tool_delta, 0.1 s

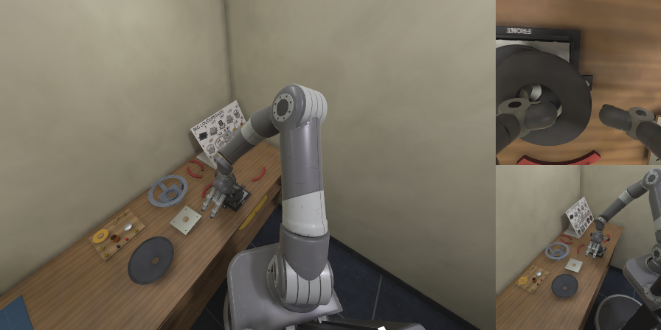R -119 794 458, -8 99 -11, -60 -14 -79, 39, tips 0 -32 158, 30 124 157, 0 30 160, -30 125 156. Base. Camera 864, 0 75 66, 100 0 0

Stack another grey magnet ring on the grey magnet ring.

R500486488495500500501t500500500i500500500m500500501r500500500 B500500500
